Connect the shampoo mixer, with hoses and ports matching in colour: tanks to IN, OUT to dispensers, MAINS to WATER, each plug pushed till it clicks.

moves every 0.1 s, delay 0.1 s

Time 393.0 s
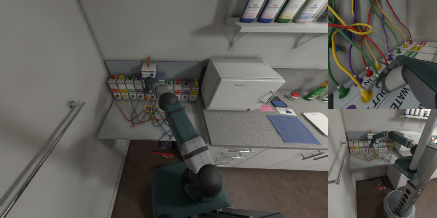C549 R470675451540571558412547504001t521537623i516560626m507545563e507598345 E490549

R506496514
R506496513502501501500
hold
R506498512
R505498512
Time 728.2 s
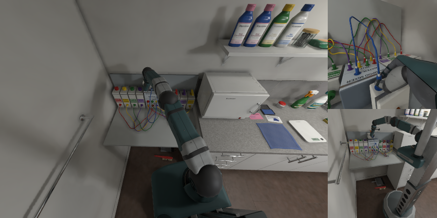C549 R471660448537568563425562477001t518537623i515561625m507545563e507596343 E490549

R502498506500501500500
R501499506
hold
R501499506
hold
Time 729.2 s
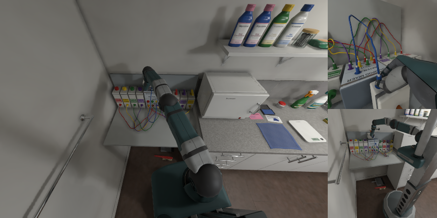C549 R472660449538569562425562477001t517537623i516561625m507545563e507601345 E490549

R500500502t499516494i503481493
R500500500t499500500i500499500
R500500499t500498500i500502500
R500500499501500501500t500497500i499503500
R499500497503504503500t500497500
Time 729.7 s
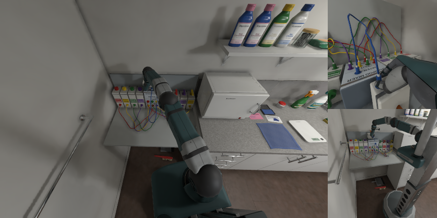C549 R472660448537568563425562477004t517536623i516564626m507545563e507597344 E490549

R499501493505508506500
R499501490506509508500
R499501489506509508500t500497500i500499499m500499503
R498501490506510509500t499496501i499500500m500498507
R498501491505509509500m499498507
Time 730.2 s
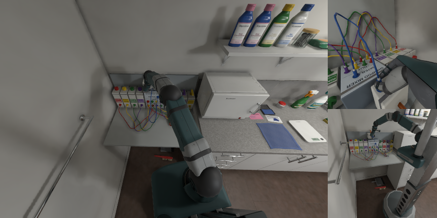C549 R472660445538567564416554494007t517532623i516565625m507545564e508583339 E490549

R499500494503506505500m499498505
R500500497501502502500t499498501m500499504
Rt499499500m500500502
Rm500500502
Rm500501502
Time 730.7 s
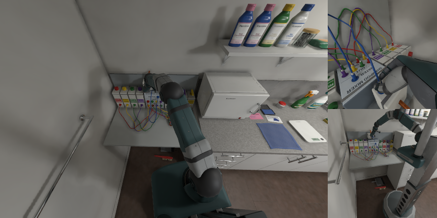C549 R471661443538567564412548502010t515529624i515566626m506542572e509577336 E490549

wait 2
Rm500501501
Rt500504500i500494500
hold
Rt500504500i501494500
Rt500504500i501494500
hold
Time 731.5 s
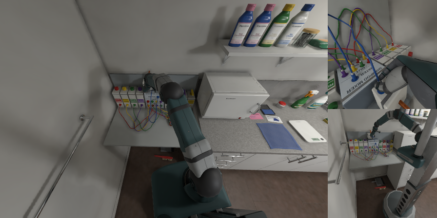C549 R471661443538567564412548501005t516532624i516560626m507544574e509578336 E490549

Rt499503500
Rt500504500
Rt500501500i500496499
Rt501508497i502488496m500500498
R501500502t501514495i503482493m500500497
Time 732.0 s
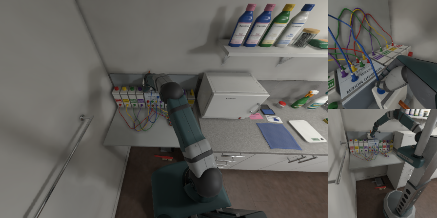C549 R471661443538567564412548501000t515536624i516556626m507544574e509578336 E490549

R501499504t501513495i503484494m500500497
R501498505m500500497
R502498507500501500500m500500497
R503499509m500500497
R503499510m500500497
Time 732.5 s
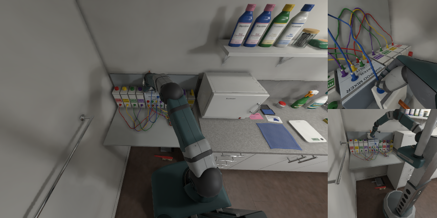C549 R471660444538568563412548502000t516536624i517554626m507544570e509579337 E490549

R503499511t500514495i501484493m500500497
R503499513t500515495i502484493m500500497
R505499515501501500500i503483493m500500497
R505498517t501517494i503482492m500500497
R505499518t500518494i502481492m500501498
